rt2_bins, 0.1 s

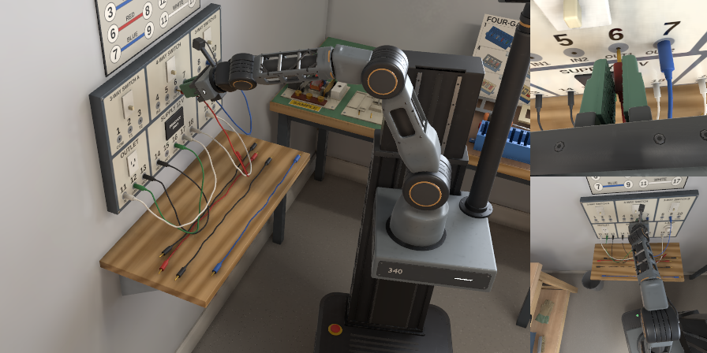R -53 -628 339, -28 -82 -50, -96 27 10, 11. Base. Camera 1388 -236 1213, -78 -10 -62, -15 99 3

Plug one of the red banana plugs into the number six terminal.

0 127 126 128 128 128 128 255 128 128 128
